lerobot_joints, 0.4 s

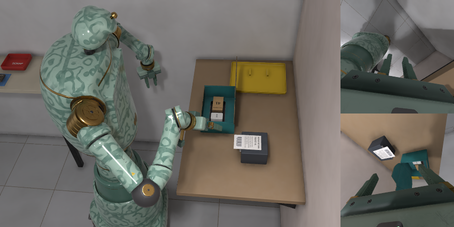R joints 57 44 -66 128 66 -85 30, 449 -88 229, 51 39 -76, -84 40 -36, 110. L joints -48 61 7 137 66 -87 -3, 174 361 52, 1 -1 -100, 92 40 0, 30. Torso joints 394. Base. Camera 460 -1074 1424, -10 66 -74, 99 3 -10
{"right_j1.pos": 56.7, "right_j2.pos": 43.8, "right_j3.pos": -65.7, "right_j4.pos": 128.5, "right_j5.pos": 65.9, "right_j6.pos": -84.7, "right_j7.pos": 30.5, "right_grip.pos": 100, "left_j1.pos": -47.7, "left_j2.pos": 60.9, "left_j3.pos": 7.0, "left_j4.pos": 136.9, "left_j5.pos": 66.3, "left_j6.pos": -87.5, "left_j7.pos": -2.6, "left_grip.pos": 27, "t1.pos": 394.0, "forward.pos": 0.0, "left.pos": 0.0, "turn_left.pos": 0.0}

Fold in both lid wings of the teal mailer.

{"right_j1.pos": 62.3, "right_j2.pos": 37.2, "right_j3.pos": -65.8, "right_j4.pos": 111.5, "right_j5.pos": 81.1, "right_j6.pos": -79.9, "right_j7.pos": 14.1, "right_grip.pos": 27, "left_j1.pos": -36.1, "left_j2.pos": 67.7, "left_j3.pos": 3.1, "left_j4.pos": 135.4, "left_j5.pos": 76.5, "left_j6.pos": -89.3, "left_j7.pos": -2.4, "left_grip.pos": 27, "t1.pos": 393.9, "forward.pos": 0.0, "left.pos": -0.2, "turn_left.pos": 0.0}
